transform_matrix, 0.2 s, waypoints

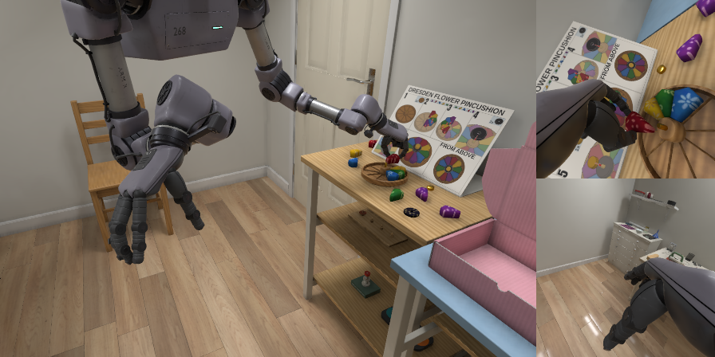R 340 -371 255, 34 -12 -93, -6 -99 10, 96, tips 15 -12 123, 26 105 124, 5 106 125, -16 106 122, -40 102 103. L 426 570 74, -1 33 -94, -92 -37 -12, 14, tips 15 -26 124, 22 -66 125, 5 -45 63, -12 -43 55, -28 -40 51. Base. Camera 706 -634 566, -51 73 -45, 83 56 -1
right matrix: 0.939 -0.057 0.339 0.340 -0.018 -0.993 -0.117 -0.371 0.343 0.104 -0.934 0.255; gripper: 0.096; thumb: 0.015 -0.012 0.123; index: 0.026 0.105 0.124; middle: 0.005 0.106 0.125; ring: -0.016 0.106 0.122; little: -0.040 0.102 0.103
left matrix: 0.389 -0.921 -0.012 0.426 -0.867 -0.371 0.332 0.570 -0.310 -0.118 -0.943 0.074; gripper: 0.014; thumb: 0.015 -0.026 0.124; index: 0.022 -0.066 0.125; middle: 0.005 -0.045 0.063; ring: -0.012 -0.043 0.055; little: -0.028 -0.040 0.051
base: 0.000 0.000 0.000

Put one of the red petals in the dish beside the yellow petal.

right matrix: 0.939 -0.057 0.338 0.340 -0.018 -0.993 -0.116 -0.371 0.343 0.103 -0.934 0.254
left matrix: 0.415 -0.910 -0.005 0.436 -0.854 -0.391 0.344 0.571 -0.315 -0.138 -0.939 0.073; gripper: 0.000; thumb: 0.017 -0.036 0.122; index: 0.021 -0.057 0.123
